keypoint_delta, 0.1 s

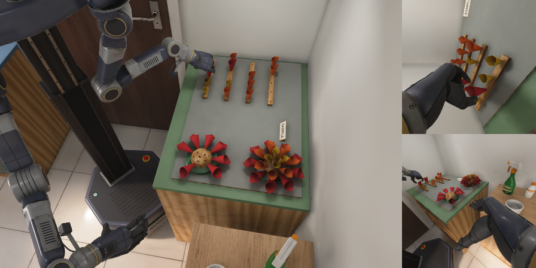R -274 892 289, -4 72 70, 98 -10 16, 96, tips 15 -12 123, 21 106 124, 4 106 125, -13 107 122, -28 104 102. L -16 964 1016, 18 82 54, -93 -4 38, 26, tips 15 -18 124, 15 -75 125, 6 -43 74, -9 -40 66, -21 -39 59. Base. Camera 1066, -4 83 56, 100 5 0

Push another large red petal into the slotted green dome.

R500500500 L493506504520492507510491506t500500500i500500500m500500499r500500500l500499499 B500500500
